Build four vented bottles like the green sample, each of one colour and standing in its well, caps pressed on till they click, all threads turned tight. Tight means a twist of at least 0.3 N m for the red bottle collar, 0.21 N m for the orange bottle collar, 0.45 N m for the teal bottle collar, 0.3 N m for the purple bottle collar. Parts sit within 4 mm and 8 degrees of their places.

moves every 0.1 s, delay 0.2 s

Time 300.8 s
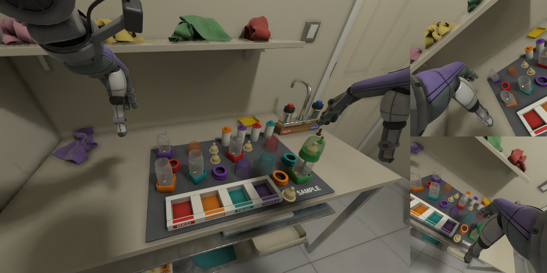C535 R569541309500600500476500597096t515488623i521606624m504606625r487607622e622542256 L459537321500600500524500403096t515512623i521394624m504394625r487393622e401509261 E486535

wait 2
Li501500500r500511501
Li502500500m501500500r500542494
Li502500500m502500500r502563467
Lr503549448
Lr502522457
Lr501502478
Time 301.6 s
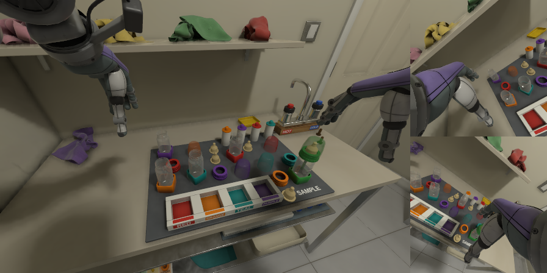C535 R569541309500600500476500597096t515488623i521606624m504606625r487607622e622542256 L459537321500600500524500403096t515512623i523394624m506394625r489457589e401509261 E486535

Lr500500492
hold
hold
Ri501500500r500489501
Ri502500500m501500500r500458494
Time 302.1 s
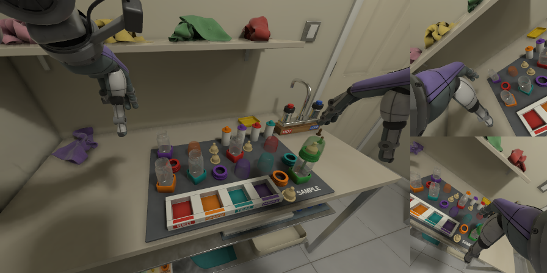C535 R569541309500600500476500597096t515488623i521606624m504606625r487607622e622542256 L459537321500600500524500403096t515512623i523394624m506394625r490460566e401509261 E486535

Ri502500500m502500500r502437467
Rm502500500r503451448
Rr502480458
Rr501497480
Rr500499493
